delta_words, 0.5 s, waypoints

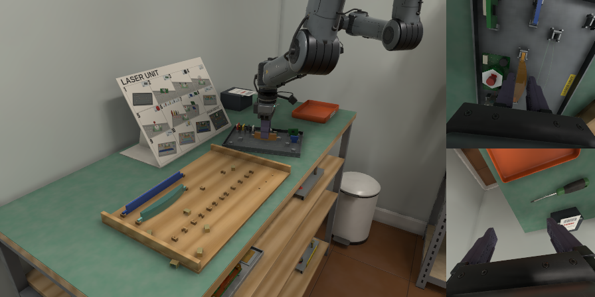R 386 296 1473, -36 88 31, -65 0 -76, 94. L 153 471 1089, 0 100 0, -28 0 -96, 25. Base. Camera 499, 0 44 90, 100 0 0

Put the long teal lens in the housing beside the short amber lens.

L up 17 near 1 close 3 B500500500
